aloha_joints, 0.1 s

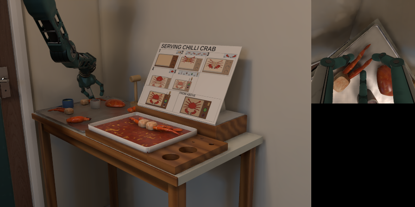R joints -49 29 53 34 -55 82, 433 442 33, 42 17 -89, 55 -83 11, 51, tips 0 -34 152, 30 17 153, -29 17 153. Torso joints 811. Base. Camera -135 -1235 434, 47 85 -25, 87 -49 -2
[-0.863, 0.512, 0.928, 0.590, -0.956, 1.422, 0.35, 0.000, -0.034, 0.152, 0.030, 0.017, 0.153, -0.029, 0.017, 0.153, 0.811, 0.000, 0.000, 0.000]

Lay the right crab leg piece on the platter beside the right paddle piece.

[-0.863, 0.519, 0.899, 0.600, -0.939, 1.406, 0.35, 0.000, -0.034, 0.152, 0.029, 0.018, 0.152, -0.030, 0.017, 0.153, 0.811, 0.000, 0.000, 0.000]
